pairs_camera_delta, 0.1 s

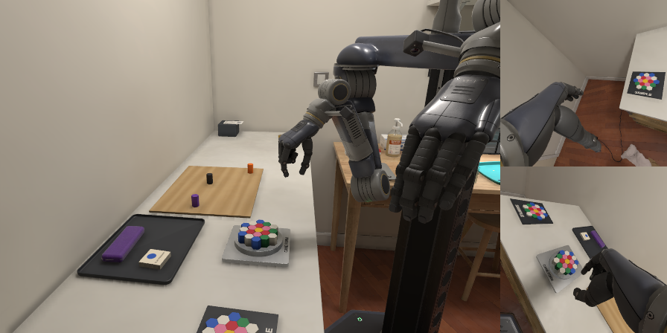R 119 13 905, -2 94 34, -93 11 -35, 19, tips 15 23 124, 15 71 126, 6 43 74, -10 41 66, -22 39 59. L 215 29 407, 1 94 35, 79 -22 58, 96, tips 15 12 123, 21 -106 124, 4 -106 125, -13 -107 122, -28 -104 102. Base. Camera 522, -1 -94 -34

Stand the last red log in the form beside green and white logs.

done
